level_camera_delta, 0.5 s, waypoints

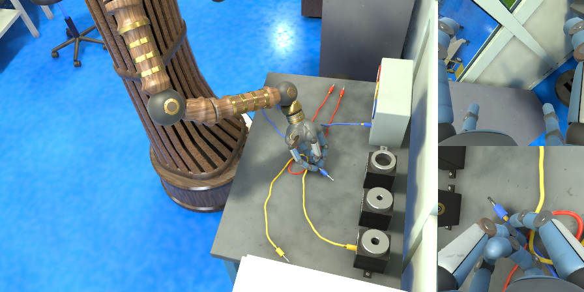R 152 1257 807, 32 77 -55, -38 64 67, 0, tips 0 19 150, 10 0 176, 0 -24 110, -11 1 175. L 361 883 1552, 77 56 -30, -37 1 -93, 195, tips 0 110 179, 110 0 179, 0 -110 179, -110 0 179. Camera 1282, -12 80 59, 99 15 0

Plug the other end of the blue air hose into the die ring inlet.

R508463496500500500501t500506494i484500490m500498504r517499489 L500500500500500500500
